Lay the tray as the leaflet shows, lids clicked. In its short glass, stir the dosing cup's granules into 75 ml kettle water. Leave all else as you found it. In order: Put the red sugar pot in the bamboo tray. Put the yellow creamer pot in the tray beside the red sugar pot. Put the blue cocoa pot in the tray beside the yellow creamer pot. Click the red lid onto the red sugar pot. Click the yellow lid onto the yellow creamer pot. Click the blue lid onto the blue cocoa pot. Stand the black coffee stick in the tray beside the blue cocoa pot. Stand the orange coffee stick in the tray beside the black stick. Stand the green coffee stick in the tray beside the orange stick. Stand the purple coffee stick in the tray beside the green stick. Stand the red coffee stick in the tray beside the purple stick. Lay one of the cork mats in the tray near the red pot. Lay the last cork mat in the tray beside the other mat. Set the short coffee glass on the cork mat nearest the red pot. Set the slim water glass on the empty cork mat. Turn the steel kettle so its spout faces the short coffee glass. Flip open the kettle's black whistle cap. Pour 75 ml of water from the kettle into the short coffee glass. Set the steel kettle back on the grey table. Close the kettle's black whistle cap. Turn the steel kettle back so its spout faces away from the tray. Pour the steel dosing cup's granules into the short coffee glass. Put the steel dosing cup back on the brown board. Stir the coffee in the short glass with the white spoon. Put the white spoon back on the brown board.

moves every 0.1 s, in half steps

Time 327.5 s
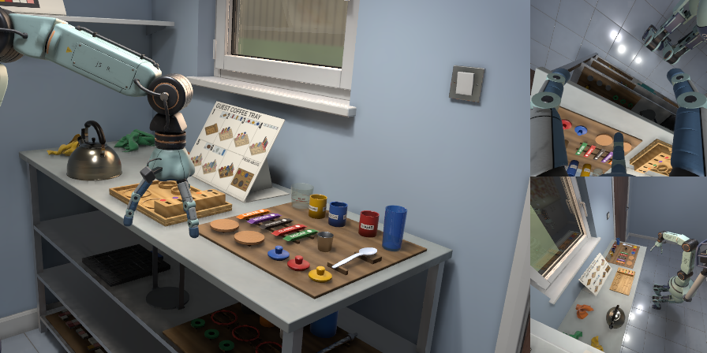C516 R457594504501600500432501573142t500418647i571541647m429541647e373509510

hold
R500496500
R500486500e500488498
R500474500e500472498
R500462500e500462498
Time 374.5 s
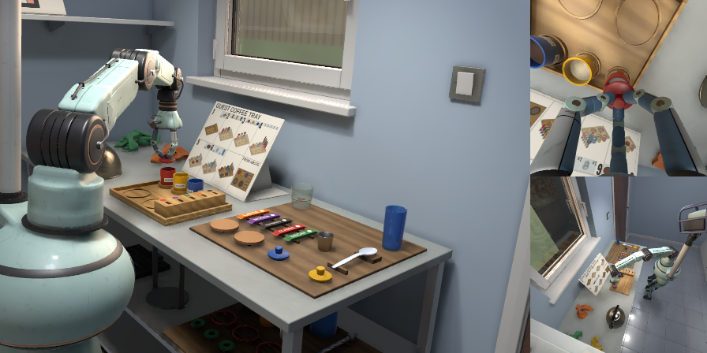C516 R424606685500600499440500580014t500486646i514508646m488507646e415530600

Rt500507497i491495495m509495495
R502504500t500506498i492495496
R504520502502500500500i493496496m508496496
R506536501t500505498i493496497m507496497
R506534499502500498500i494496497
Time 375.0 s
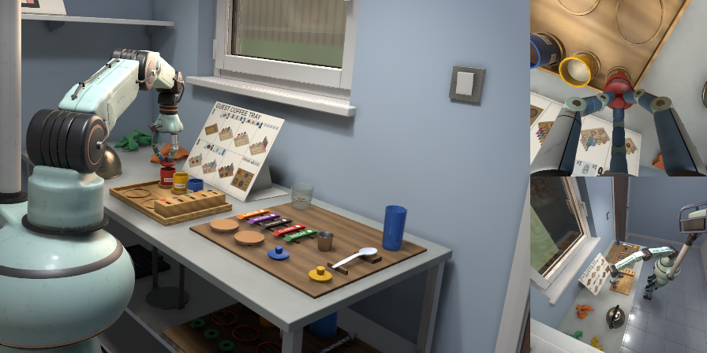C516 R425610685500600501440499580014t500485647i514508646m487507646e416531600

R504520500m506496497
R500512500i494497497
R500512500
R500512500m506497497
R500516500i494496497m507496497
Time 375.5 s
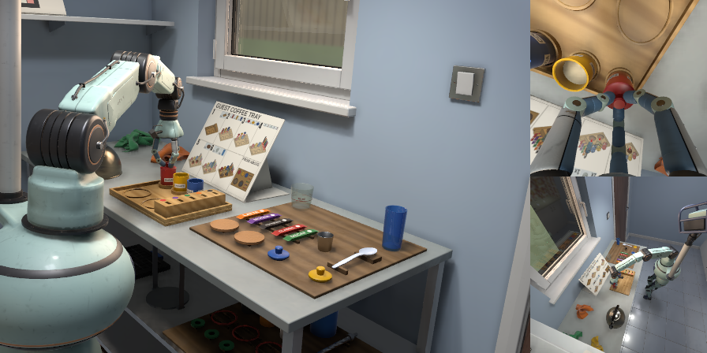C516 R425613685501600501440499580014t500486646i514508646m487507646e416532600

R500522500t500505498i493495497m508495497
R500526500i492495497m508495496
R502532500t500506498
R502536500
R502538500
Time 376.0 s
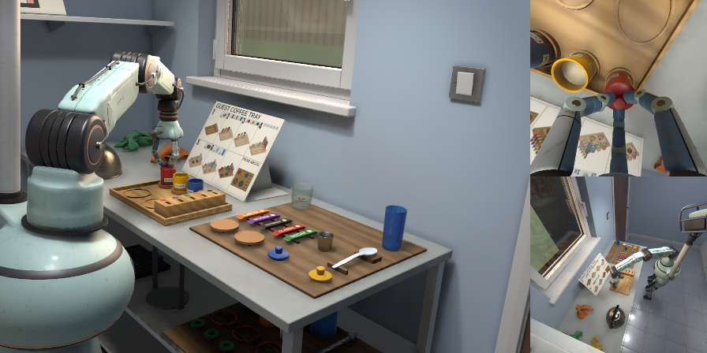C516 R425614685501600502440499580014t500486646i514508646m488508646e416532601

hold
hold
R500520500
R500504500
R500494500
R502488500
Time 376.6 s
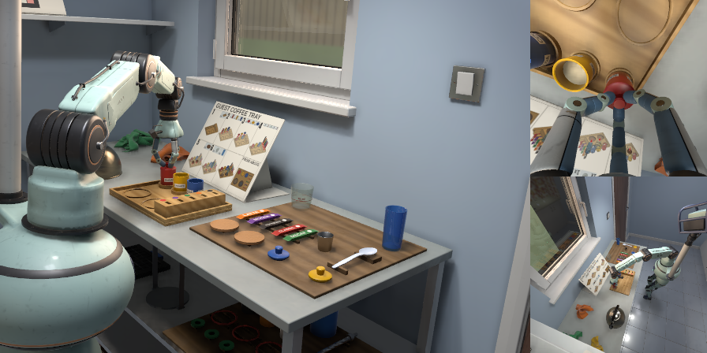C516 R425613685501600501440500580014t500486647i514508646m487508646e416532600

R502488500t500505498i494496497m507495497
Rt500504497i495497497m506497497
hold
Rt500505498
hold
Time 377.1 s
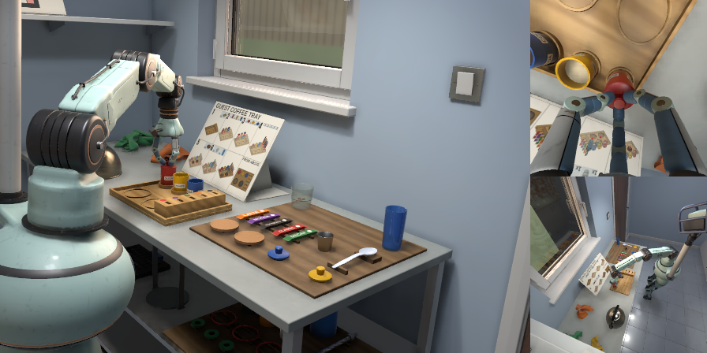C516 R425612685501600501440499580015t500485646i514508646m487508646e416531600

hold
R500504500
R500510500
R500510500
R500506500
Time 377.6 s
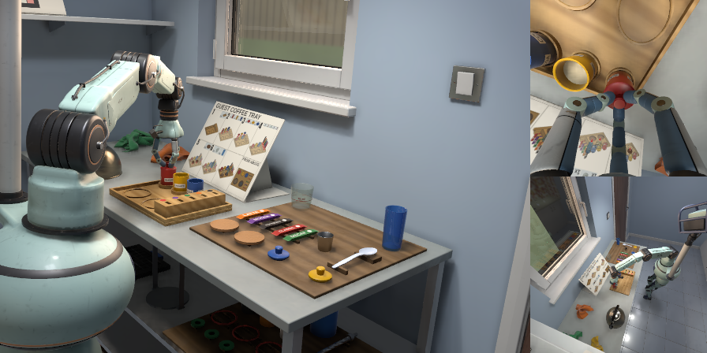C516 R425613685501600501440500580015t500486647i514508646m487508646e416532600

R500504500
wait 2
Rt500503498i495497498m505496498
Rt500501499i498499499m502499499
Rt500499500i501501500m499501500
Rt500497500i503502500m497502500
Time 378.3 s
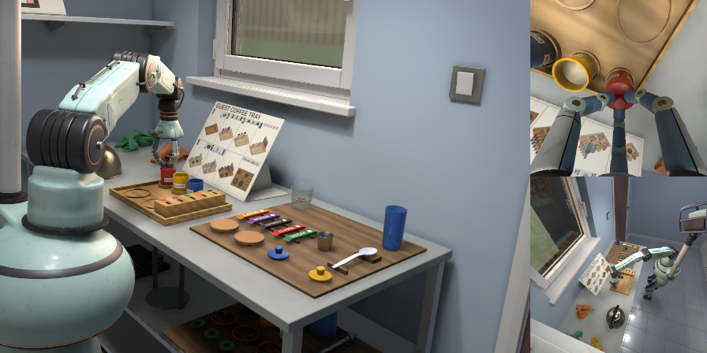C516 R425614685500600501440499580017t500485646i515509646m487509646e416532600

Rt500495500i504502500m495502500
Rt500489500i509504500m491504500
Rt500488500i509505500m490504500
Rt500490501i509505501m491504501
R500496500t500498501
